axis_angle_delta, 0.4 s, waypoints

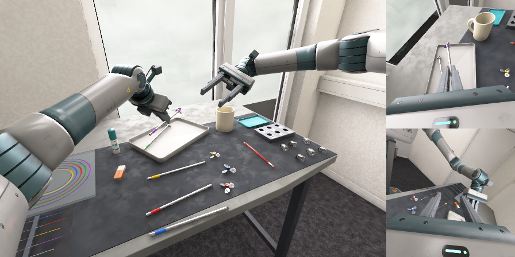R 658 -226 212, -25 94 -22, 85 32 41, 62. L 810 -124 109, 41 -55 -73, -87 -48 -12, 7. Camera 197 164 409, 74 -49 -46, -57 -82 -3

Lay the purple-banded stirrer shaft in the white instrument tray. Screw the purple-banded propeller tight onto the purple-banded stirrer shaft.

right position: 0.0 0.1 0.0; rotation: 0.24 -0.95 0.21 49.3
left position: 4.1 -1.1 -4.1; rotation: 0.44 -0.68 0.59 6.8; gripper: 0.0
